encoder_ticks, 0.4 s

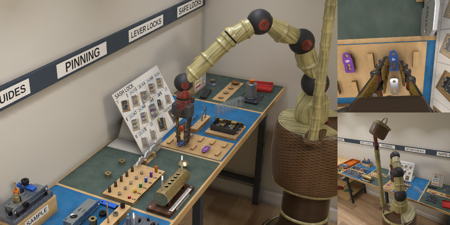R joints -40 24 29 80 1 47 -51, 513 409 32, 0 1 -100, 100 1 0, 25. Torso joints 177. Base. Camera -405 2231 1137, 43 -79 -43, -88 -48 0
1593,2318,2382,2954,2057,2579,1465,25,177,0,0,2048

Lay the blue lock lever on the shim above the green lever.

1596,2284,2376,2975,2056,2599,1463,18,177,0,0,2048
